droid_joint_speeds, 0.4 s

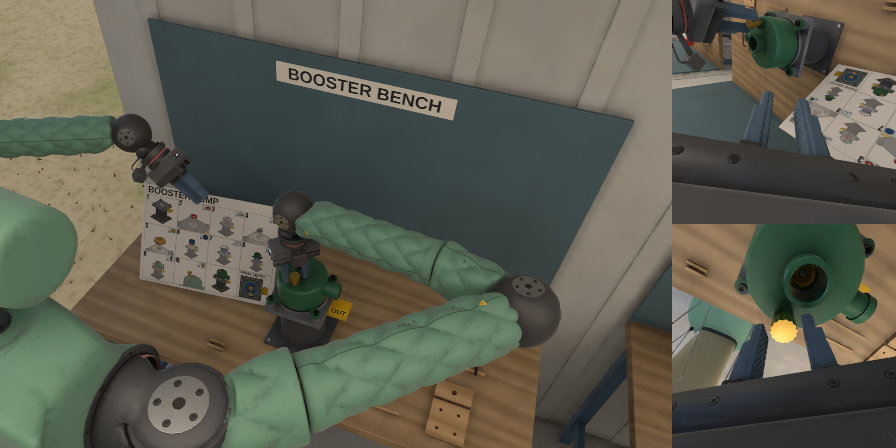R joints 92 52 -101 129 -95 82 -145, 588 -175 1031, 0 0 -100, 66 -75 0, 36. L joints 84 58 -84 125 109 -50 -125, 635 92 1154, 1 -73 -69, 6 69 -73, 24. Torso joints 760. Base. Camera -151 -510 1997, 68 22 -70, 34 -94 4

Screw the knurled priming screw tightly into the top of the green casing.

[0.00, 0.00, 0.00, 0.00, 0.00, 0.00, 0.00, 1.00, 0.00, 0.00, 0.00, 0.00, 0.00, 0.00, 0.00, 0.79, 0.000, 0.000, 0.000, 0.000]
